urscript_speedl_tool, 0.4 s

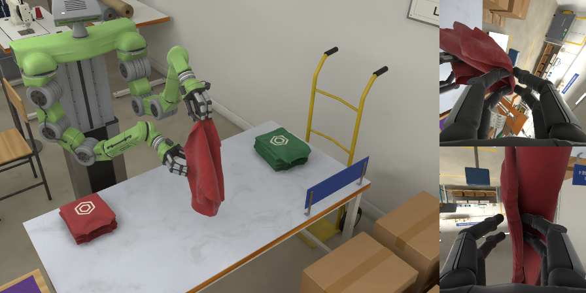R -122 1003 1312, 74 26 -62, 64 0 77, 28, tips 19 -22 147, 18 22 147, -18 22 147, -18 -22 147. L -60 792 1330, 39 64 -66, 54 -74 -40, 0, tips 19 5 147, 18 -10 146, -18 -8 146, -18 8 148. Base. Camera 1322, 0 57 82, 100 1 0

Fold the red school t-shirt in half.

speedl(in_tool([0.000, 0.000, 0.000, 0.00, 0.00, 0.00]), a=5) # right
rq_move(198) # right
set_thumb([0.000, 0.000, 0.000]) # right
set_index([0.000, 0.000, 0.000]) # right
set_middle([0.000, 0.000, 0.000]) # right
set_ring([0.000, 0.000, 0.000]) # right
speedl(in_tool([0.000, 0.000, 0.000, 0.00, 0.00, 0.00]), a=5) # left
rq_move(255) # left
set_thumb([0.000, 0.000, 0.000]) # left
set_index([0.000, 0.000, 0.000]) # left
set_middle([0.000, 0.000, 0.000]) # left
set_ring([0.000, 0.000, 0.000]) # left
set_base([0.000, 0.000, 0.000])
